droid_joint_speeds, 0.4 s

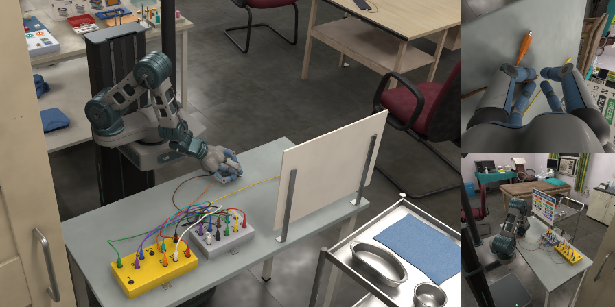R joints 95 -124 36 135 -31 -32 4, 345 173 25, 35 68 -64, 83 9 55, 19, tips 0 -19 157, 19 0 158, 0 19 158, -19 0 157. Torso joints 579. Base. Camera 1520 -892 1289, -60 53 -60, 63 77 5

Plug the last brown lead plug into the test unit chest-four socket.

[0.00, 0.01, 0.03, -0.01, -0.01, -0.02, -0.01, 0.93, 0.000, 0.002, -0.002, -0.008, 0.000, -0.004, 0.000, -0.008, -0.004, 0.017, 0.000, -0.005, 0.000, 0.000, 0.000, 0.000]
